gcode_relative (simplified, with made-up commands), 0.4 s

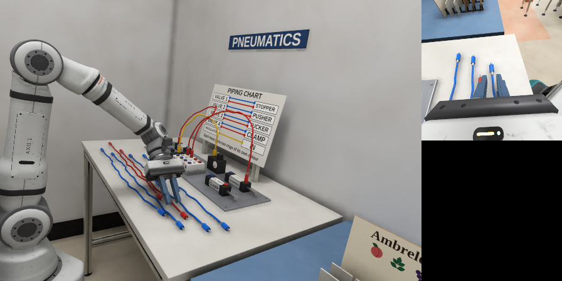R 287 -305 879, -40 -62 -68, -84 55 0, 20. Base. Camera -343 -658 1240, 90 37 -24, 40 -91 11

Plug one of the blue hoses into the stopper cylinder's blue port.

G91 G1 X-17.0 Y-27.9 Z-17.1 A-0.1 B-0.5 C0.5 S20.4
